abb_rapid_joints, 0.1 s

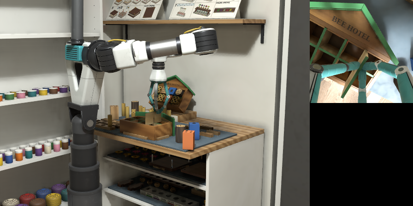R joints 108 49 -106 128 -83 81 -22, 339 -122 966, -2 1 -100, 16 -99 -1, 1, tips 0 -9 198, 4 4 198, -3 4 199. Torso joints 356. Base. Camera -899 -1743 1370, 59 79 -18, 80 -60 0
MoveAbsJ [107.7,48.7,-105.7,128.3,-83.2,80.8,-21.7], vmax, fine, tool0;
g_MoveTo 0.6;
Set_thumb [0.0,-8.7,198.5];
Set_index [4.0,4.3,198.5];
Set_middle [-3.4,4.3,198.9];
Set_torso [355.9];
Set_base [0.0,0.0,0.0];

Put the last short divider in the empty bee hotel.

MoveAbsJ [107.2,48.4,-106.1,128.6,-84.4,80.4,-21.1], vmax, fine, tool0;
g_MoveTo 34.7;
Set_thumb [0.0,15.5,188.2];
Set_index [-23.7,-14.0,182.6];
Set_middle [24.9,-14.1,182.2];
